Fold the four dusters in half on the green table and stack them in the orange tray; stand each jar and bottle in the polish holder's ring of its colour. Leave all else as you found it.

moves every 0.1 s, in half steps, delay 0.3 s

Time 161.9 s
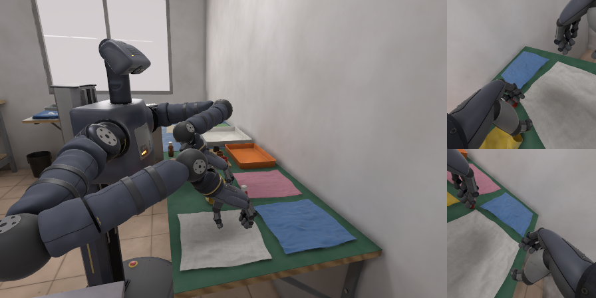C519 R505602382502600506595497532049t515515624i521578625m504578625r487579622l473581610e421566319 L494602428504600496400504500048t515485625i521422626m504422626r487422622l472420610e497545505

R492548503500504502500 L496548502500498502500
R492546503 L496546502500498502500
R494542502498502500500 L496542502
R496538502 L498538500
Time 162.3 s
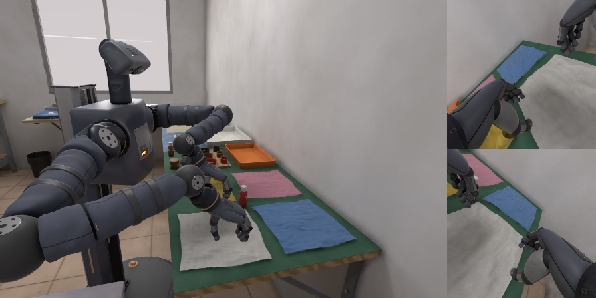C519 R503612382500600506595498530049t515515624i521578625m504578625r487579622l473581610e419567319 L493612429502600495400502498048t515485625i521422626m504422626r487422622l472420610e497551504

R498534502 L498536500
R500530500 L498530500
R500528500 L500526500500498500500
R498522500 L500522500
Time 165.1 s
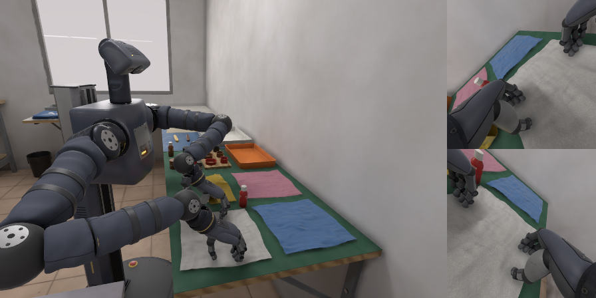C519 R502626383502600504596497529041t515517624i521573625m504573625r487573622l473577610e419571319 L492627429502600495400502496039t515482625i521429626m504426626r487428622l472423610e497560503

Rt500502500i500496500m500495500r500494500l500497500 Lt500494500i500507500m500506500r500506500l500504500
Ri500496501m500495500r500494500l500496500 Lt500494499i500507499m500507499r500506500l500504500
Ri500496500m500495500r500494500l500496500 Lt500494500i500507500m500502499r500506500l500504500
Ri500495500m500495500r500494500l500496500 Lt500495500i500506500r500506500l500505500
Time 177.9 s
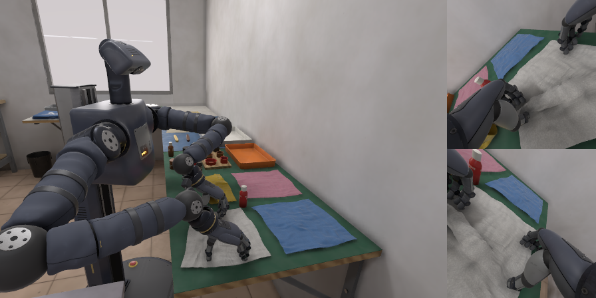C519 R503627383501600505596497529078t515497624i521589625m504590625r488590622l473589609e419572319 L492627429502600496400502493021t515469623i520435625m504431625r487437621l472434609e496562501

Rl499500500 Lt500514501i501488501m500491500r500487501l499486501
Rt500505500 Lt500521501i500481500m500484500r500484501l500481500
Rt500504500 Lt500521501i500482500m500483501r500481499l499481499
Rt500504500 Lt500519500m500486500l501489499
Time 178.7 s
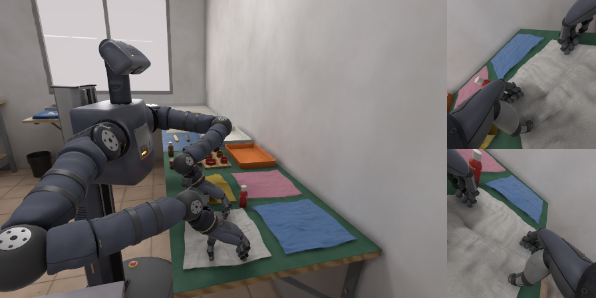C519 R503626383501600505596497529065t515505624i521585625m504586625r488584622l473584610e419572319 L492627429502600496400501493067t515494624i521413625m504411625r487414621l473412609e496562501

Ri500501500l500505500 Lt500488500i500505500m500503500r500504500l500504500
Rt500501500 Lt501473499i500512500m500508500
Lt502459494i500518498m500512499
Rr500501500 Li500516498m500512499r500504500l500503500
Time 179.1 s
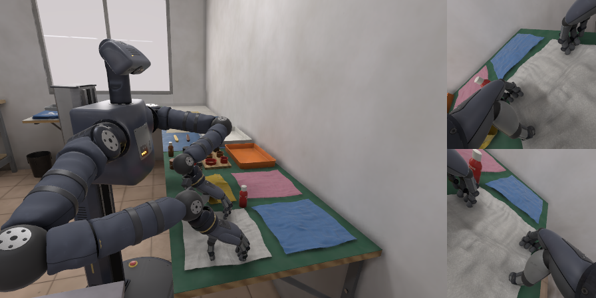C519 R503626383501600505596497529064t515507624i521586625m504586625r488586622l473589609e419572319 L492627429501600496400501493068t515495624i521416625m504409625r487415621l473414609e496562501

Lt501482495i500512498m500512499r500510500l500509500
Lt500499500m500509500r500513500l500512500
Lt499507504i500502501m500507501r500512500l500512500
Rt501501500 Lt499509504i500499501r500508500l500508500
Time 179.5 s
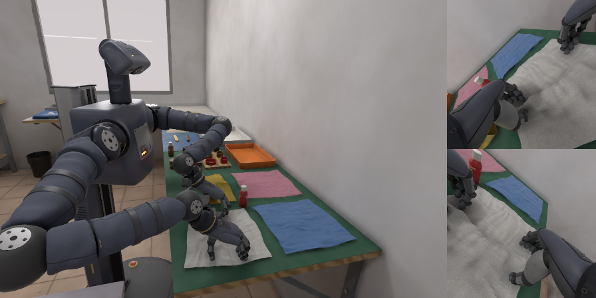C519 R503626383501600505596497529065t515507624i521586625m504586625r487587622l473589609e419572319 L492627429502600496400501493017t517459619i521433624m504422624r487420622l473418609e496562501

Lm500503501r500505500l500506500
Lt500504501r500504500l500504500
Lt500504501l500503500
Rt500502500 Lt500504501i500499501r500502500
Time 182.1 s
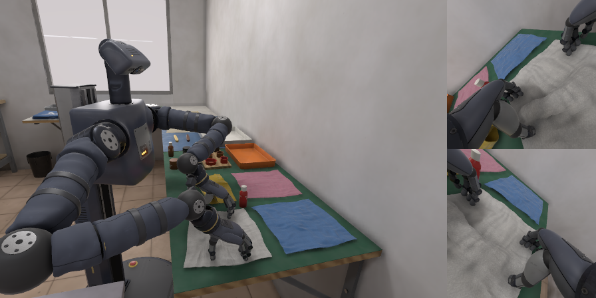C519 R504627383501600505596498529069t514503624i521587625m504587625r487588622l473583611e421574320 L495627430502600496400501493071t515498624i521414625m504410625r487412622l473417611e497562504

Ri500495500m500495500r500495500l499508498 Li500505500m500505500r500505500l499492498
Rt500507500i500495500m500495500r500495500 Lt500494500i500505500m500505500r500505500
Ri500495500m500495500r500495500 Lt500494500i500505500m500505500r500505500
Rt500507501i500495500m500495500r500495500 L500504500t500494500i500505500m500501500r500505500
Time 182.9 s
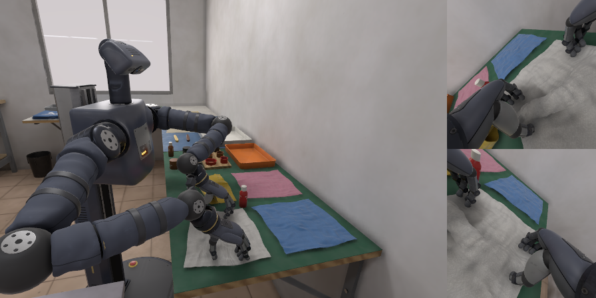C519 R504626383501600505596498529053t514509625i521576625m504577626r488576622l472591609e420574320 L495627430502600496400502493060t515494624i521427625m504412625r487424622l472409609e497562504

Ri500495500m500495500r500495500 Lt500493500i500504500m500501500r500505500
Ri500495500m500495500r500495500 Li500504500r500505500
Rt500499500i500495500m500494500r500495500 Lt500498500i500505500r500506500
Ri500495500m500494500r500495500 Li500505500r500506500
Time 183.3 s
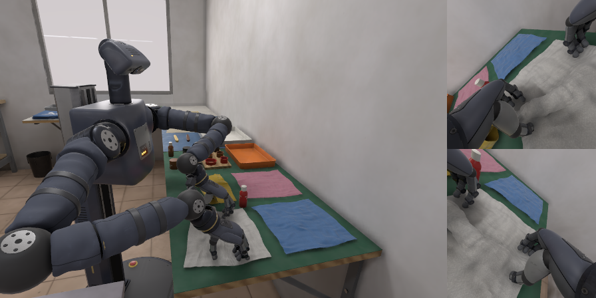C519 R504626383501600505596498529046t515509625i521569625m504570626r488570622l472591609e420574320 L495627430502600496400501493055t515492624i521432625m504412625r487430622l472409609e497562504

Ri500494500m500494500r500495500 Li500505500r500506500
Ri500494500m500494500r500495500 Li500505500r500506500
Ri500494500m500494500r500495500 Li500505500r500506500
Ri500494500m500494500r500495500 Li500505500r500506500
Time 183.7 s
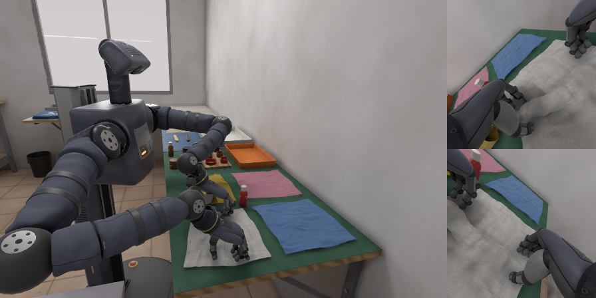C519 R504626383501600505596498529041t514508625i521563626m504564626r488564622l472591609e421574320 L495627430502600496400501493052t515492624i521438625m504412625r487437622l472409609e497562504

Ri500494500m500494500r500495500 Li500506500r500506500
Ri500494500m500494500r500495500 Li500506499r500506500
Ri500494499m500493499r500495500 Li500507499m500499500r500506500
Ri500494499m500498499r500495500 Lt500494500i500504499m500501500r500495500
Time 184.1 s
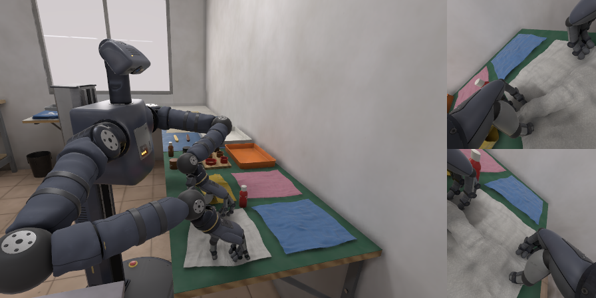C519 R504626383501600505596497529035t514507625i521556626m504558626r488558622l472591609e421574320 L496627430502600496400502493050t515491624i521441626m504413625r487444622l472409609e497562504

Ri500494499r500495500 Lt501476497i499512495m500506499r500487499l501501500
Rt501506499i500498499m500498499r500494500 Lt503459490i498521490m500512498r500487500l501502501
Rt502524497i499491496m501492497l501499500 Lt504451484i498524488m500515498r500494500l501503501
Rt503542489i498483491m501486494l501498501 Lt504465485i498519492m500514498r500503500l500503501
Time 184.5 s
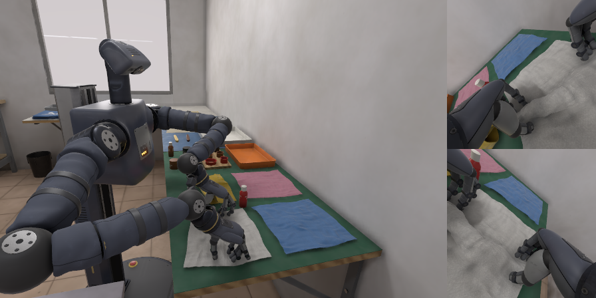C519 R504626383501600505596497529028t514509625i521549625m504554625r488552622l472591609e420574320 L495627430502600496400501493043t515488624i521447625m504414625r487443622l472410609e497562504

Rt505551482i497480488m501484493l501497501 Lt504468485i497520490m500511498r500507500l500502500
Rt504538483m501488495l500497501 Lt505470485i497523488m500509499r500508500
Rl500498500 Lt506469484m500507499r500508500
Rt505537483l500499500 Lt506468484m500506500r500507500l500501500
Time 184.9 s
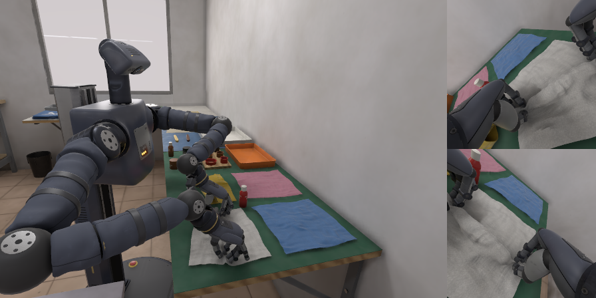C519 R504627383501600505596497529000t515528622i520541622m505543621r488547622l473589609e420574320 L495627430502600496400501493007t513464621i521454624m504431622r487439622l472414610e497562504

Rt505537482 Lt507467483m500505500r500506500
Rt505537482l500499500 Lt507466482m500504499r500505500l500502500
Rt505538482 Lm500503499
Lt507466481m500503499r500503499
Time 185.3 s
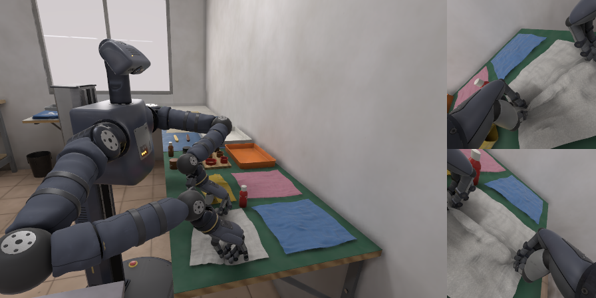C519 R504627383501600505596497529000t516530622i521543623m504542623r488547622l472587610e420574320 L495627430502600496400501493002t514463621i521453625m504439622r487448622l472414610e497562504

Rt505537481l500499500 Lt507466481l500502500
Rt505537481
Lt507466481r500501500
R500494500 L500496500i496525486l500502500
R500490500 L500490500t507466481r500501500
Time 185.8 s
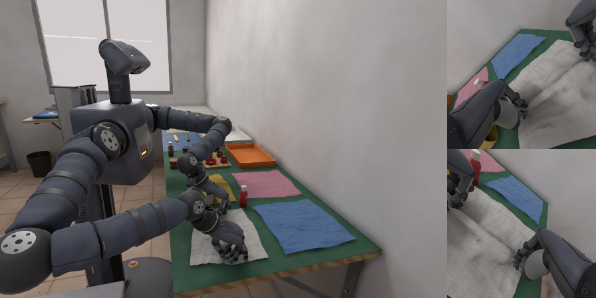C519 R504627383501600505596497529000t516532623i521544623m504542623r488547622l473584610e420574320 L495627430502600496400501493000t514461622i521452625m504443621r487452621l472417610e497562504

R500486500 L500486500t507466480m500501500
R500482500 L500482500l500502500
R500480500 L500480500t507466480
R500478500 L500480500
R500478502 L500480500t507465480l501501500
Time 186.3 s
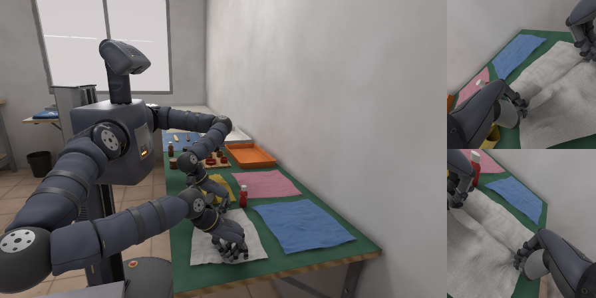C519 R504624383501600505596497529000t516532623i521544623m504542623r488547622l473584610e420573320 L495624430502600496400501493000t514461622i522452625m504444621r487453621l472419609e497561504

R500480500 L500480500l501502500e502482504
R500482500 L500480500
R500482500 L500482500m500501500
R500484500 L500484502l500501500
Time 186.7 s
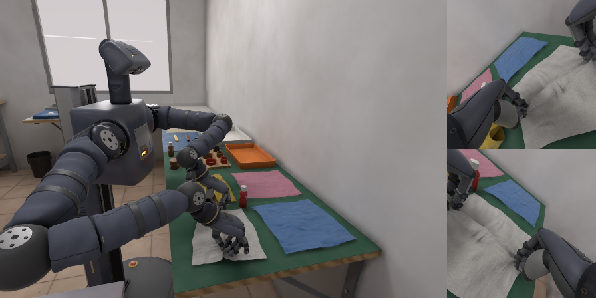C519 R504620383501600505596497529000t516532623i521544623m504542623r488547622l473584610e421571319 L495620430502600496400501493000t514461622i522451625m504444621r487453621l472421609e497558504

R500488500 L500488502
L500492500
R500498500 Ll500501500
hold
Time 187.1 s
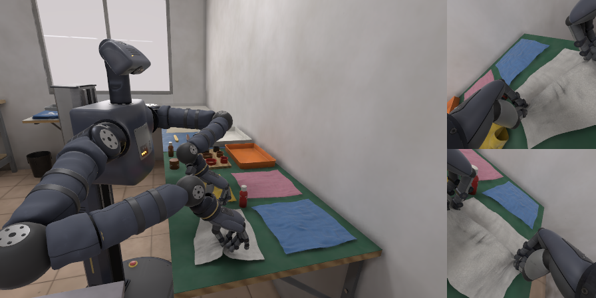C519 R504616383501600505596497529000t516532623i521544623m504542623r488547622l473584610e421570319 L495616430502600496400501493000t514460622i522451625m504445621r487453621l473423609e497556505

Ll500501500
R500498502 Ll500501500
R500488500 L500490500
R500478500 L500478500l500501500
R500470500500498498500 L500472500500500498500l500501500
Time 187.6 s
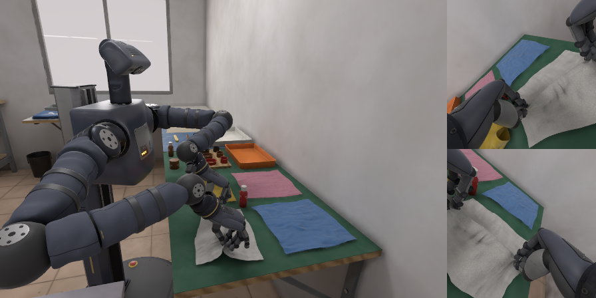C519 R504616383501600505596497529000t516532623i521544623m504542623r488547622l473584610e421570319 L496616430502600496400501493000t514460622i522451625m504445621r487453621l473424609e497556505

R502468498 L500470498
R506466498 L502468498500500498500l500502500
R508464499502500498500 L504466500502500498500
R510464501 L504464500502500498500
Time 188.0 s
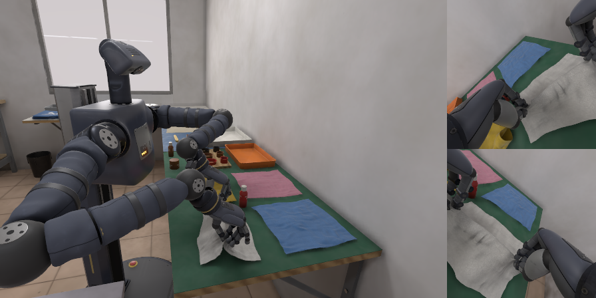C519 R504610383502600505595496530000t516532623i521544623m504542623r488547622l473584610e421569319 L496611430502600496400502493000t514460622i522451625m504445621r487453621l473425609e497553505

R510464501500498498500 L504464500500500496500l500502500e498470500
R512466501500498498500 L506466500500500496500e496454500
R516468499500500496500 L508468499502500496500l500502500e494450498
R518468501502500496500 L510468501l500502500e494460500
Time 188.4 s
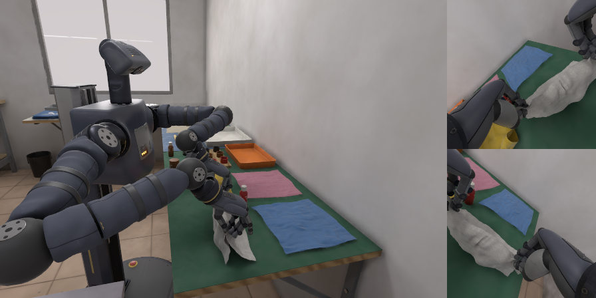C519 R506603383503600506595495530000t516532623i521544623m504542623r488547622l473584610e423569319 L496603429504600497400504493000t514460622i522451625m504445621r487453621l472426609e497548505

R520470503502500496500 L512470501502500498500l500502500
R528472504502500496500 L520470503502500496500l500502500
R534474506502500496500 L528472504502500494500l500503500
R538478506500500496500 L534474506502500494500
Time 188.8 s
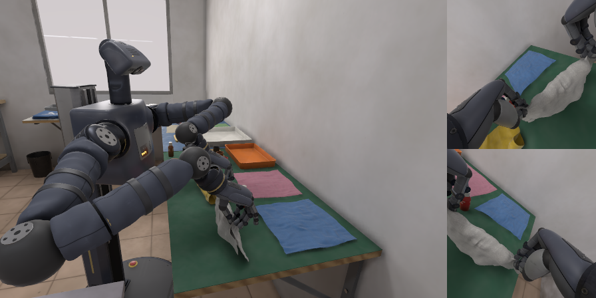C519 R511595383507600506595492531000t516532623i521544623m504542623r488547622l473584610e427570320 L499595429507600498400507493000t514460622i522451625m504445621r487453621l472429609e496539505

R540482505500500496500 L538480506500500496500l501503499
R541488507502500496500 L538488506500500496500l501503499
R541494507502500496500 L537494508
R539498508 L535498508500500498500
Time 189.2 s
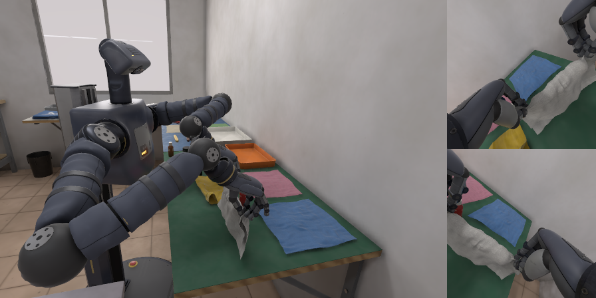C519 R518590384509599507595489531000t516532623i521544623m504542623r488547622l473584610e436574324 L505590430511599499401511494000t514460622i522451625m504445621r487453621l472432609e495536507

R535500508500500498500 L533500508500500498500
R535500508 L533500508l500501500e499496510
R533498508500500498500 L531500508500498498500
R531498508 L528498506
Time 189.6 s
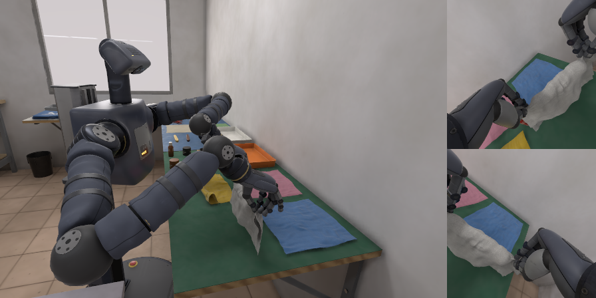C519 R527589386511599508594487531000t516532623i521544623m504542623r488547622l473584610e443577328 L513589432512599499401512494000t514460622i522451625m504445621r487453621l473434609e495537511

R528500506500502498500 L526500506500500498500l500502500
R524500506 L524500506
R520498507500500498500 L520500507
Ll501502500
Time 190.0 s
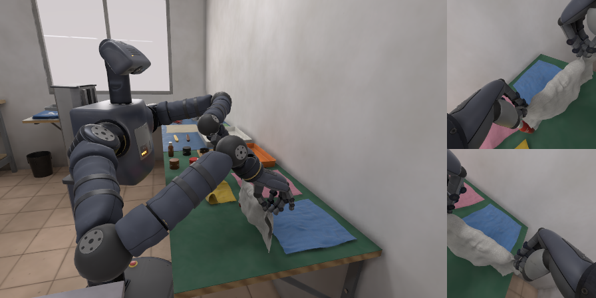C519 R534589388512599508594486531000t516532623i521544623m504542623r488547622l473584610e449579331 L520589433513599499401513493000t514460622i522451625m504445621r487453621l472434609e495536513

R502500502 L502500502
hold
hold
Ll501501500
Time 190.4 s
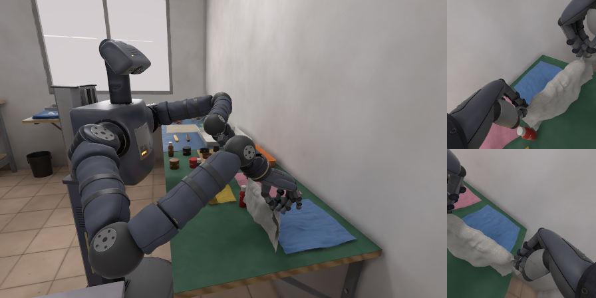C519 R538589388513599508594486531000t516532623i521544623m504542623r488547622l473584610e452579333 L524589434514599499401514493000t514460622i522451625m504445621r487453621l472436609e495537514

hold
hold
Ll500501500
hold
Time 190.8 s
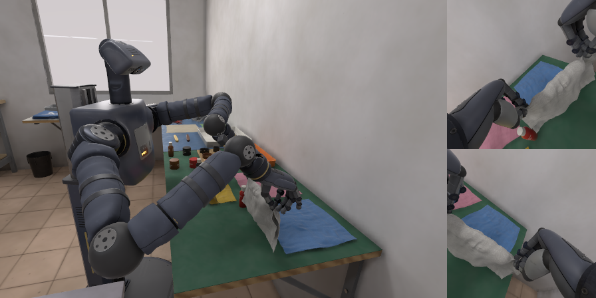C519 R538589389513599508594485531000t516532623i521544623m504542623r488547622l473584610e452579333 L524589434514599499401514493000t514460622i522451625m504445621r487453621l472437609e495537514

Ll500502500
Ll501502500
hold
Ll501502500
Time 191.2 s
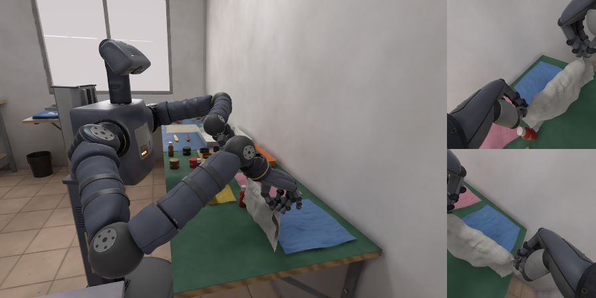C519 R538589389513599508594485531000t516532623i521544623m504542623r488547622l473584610e452579333 L524589434514599499401514493000t514460622i522451625m504445621r487453621l472438609e495537514

hold
R500502500 L500502500
R498510500 L498510500502500498500l501502500
R496518498502500498500 L496518498
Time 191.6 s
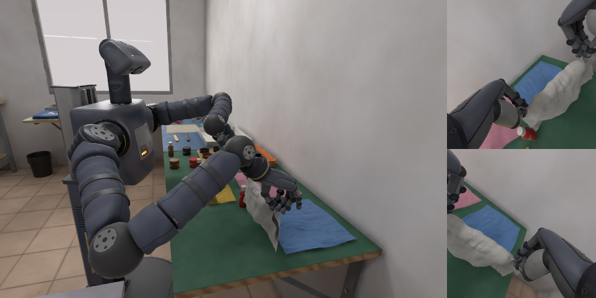C519 R538589389513599508594485531000t516532623i521544623m504542623r488547622l473584610e452579333 L524589434514599499401514493000t514460622i522451625m504445621r487453621l472440609e495537514

R494522498502500496500 L494520498500500498500
R494520498 L494520498500500496500l500502499
R492520499500500498500 L492522499
R488520497502500496500 L488522499502500498500t507466480
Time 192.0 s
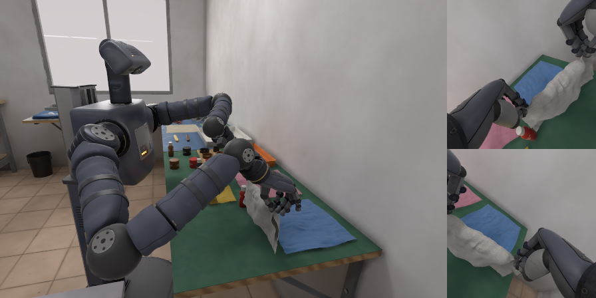C519 R537592388514599509594484531000t516532623i521544623m504542623r488547622l473584610e449581332 L523592434515599500401515493000t514460622i522451625m504445621r487453621l473442609e496539513

R484520495 L484518495502500496500m500502500
R480518493500500498500 L478516493e499498484
R474516494500500496500 L473516492500500498500e499498482
R469514492 L471516492502500498500e501506482
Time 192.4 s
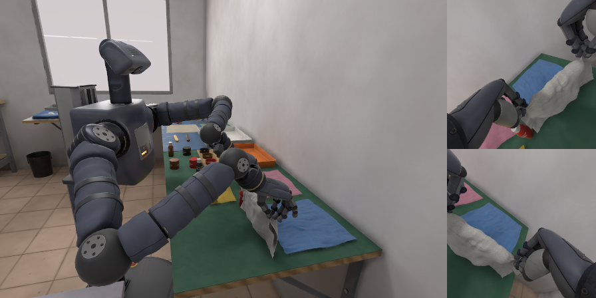C519 R535596388516598509594482530000t516532623i521544623m504542623r488547622l473584610e444582330 L521597434517598501402517493000t512457621i522451625m504443621r487453621l472443608e496541511

R469516490502500498500 L467516492502500498500m501504498e501510480
R469518490502500498500 L467518492
R469520492502500498500 L469520492500500498500
R472520494 L471522492502500496500
